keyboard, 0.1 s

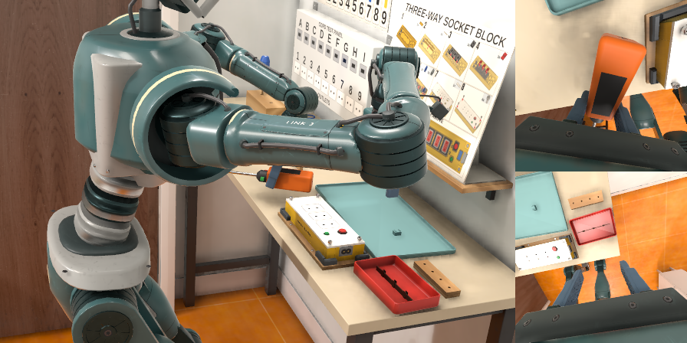R 247 491 1144, 0 100 0, 34 0 -94, 66. L 76 679 1563, -25 97 5, -18 0 -98, 42. Base. Camera 732, 2 39 92, 100 -6 0

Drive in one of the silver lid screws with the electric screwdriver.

L> d3 r23 s3 l1 x13
